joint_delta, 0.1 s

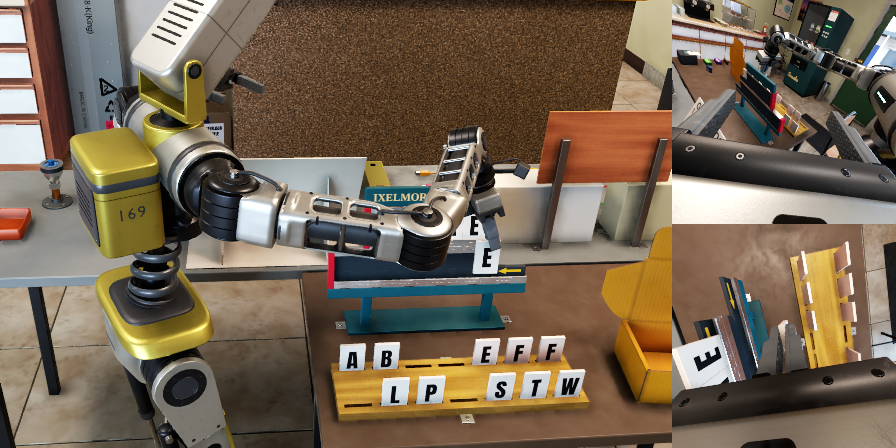R joints 82 40 -76 83 -118 97 62, 567 -270 1049, 26 -24 -93, -40 -91 13, 6. L joints -2 32 53 137 -53 88 -22, 269 241 1222, 38 -92 -7, -92 -39 8, 110. Torso joints 477. Base. Camera -347 -1195 1804, 45 74 -50, 87 -50 4

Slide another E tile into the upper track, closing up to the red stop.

R546412492366490514447494 L502503501500502499503500 T499 B500500500
